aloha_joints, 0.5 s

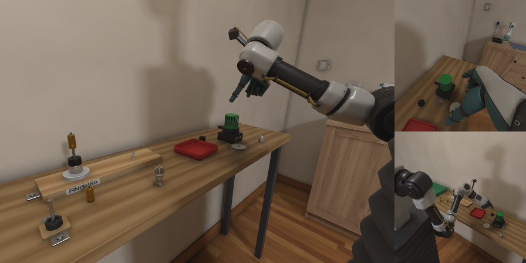R joints 9 9 106 -40 -98 104, 430 -414 1002, 45 -22 -87, -30 -95 8, 72, tips 15 -12 123, 16 105 124, 6 43 74, -10 40 66, -21 39 60. Torso joints 438. Base. Camera 304 264 1068, 37 -88 -28, -92 -40 4
[0.159, 0.161, 1.853, -0.692, -1.712, 1.819, 0.75, 0.015, -0.012, 0.123, 0.016, 0.105, 0.124, 0.006, 0.043, 0.074, -0.010, 0.040, 0.066, -0.021, 0.039, 0.060, 0.438, 0.000, 0.000, 0.000]

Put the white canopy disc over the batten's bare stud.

[-0.177, 0.305, 1.882, -0.553, -1.350, 2.057, 0.75, 0.015, -0.012, 0.123, 0.016, 0.106, 0.124, 0.006, 0.043, 0.074, -0.010, 0.040, 0.066, -0.021, 0.039, 0.059, 0.438, 0.000, 0.000, 0.000]
